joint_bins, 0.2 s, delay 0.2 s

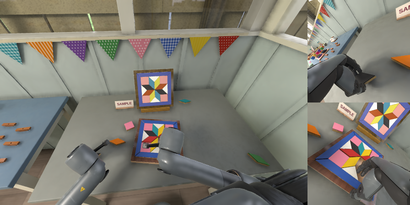R joints -3 39 -45 142 4 -104 76, 344 -142 54, -26 10 -96, 89 -36 -28, 52, tips 17 13 124, 27 81 125, 6 81 125, -13 40 66. L joints -1 37 -42 127 -11 -98 85, 434 207 36, 0 0 -100, -78 -62 0, 33, tips 17 -22 124, 26 -71 125, 6 -71 125, -13 -41 61. Torso joints 705. Base. Camera 129 -25 624, 69 -22 -69, -30 -95 0

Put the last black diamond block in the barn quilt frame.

134 120 155 124 134 119 113 139 128 128 128 128 128 128 128 128 128 128 128 128 142 119 105 127 117 125 124 48 128 128 128 128 128 128 128 128 128 128 128 128 128 128 128 128
